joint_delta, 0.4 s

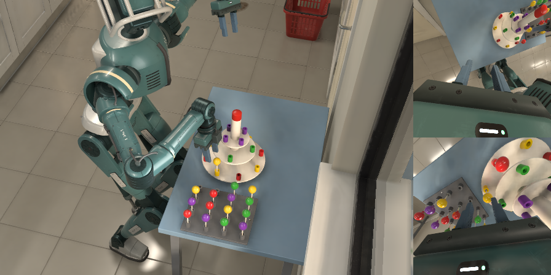R joints 77 48 -76 126 -103 96 -97, 388 -161 143, 16 2 -99, 14 99 4, 41. L joints 115 83 -67 133 -59 96 -144, 294 259 353, 31 -29 -91, -42 -90 15, 44. Torso joints 334. Base. Camera 821 -1385 1577, -24 65 -72, 93 36 2

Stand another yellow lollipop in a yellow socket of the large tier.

R488499515375499475550500
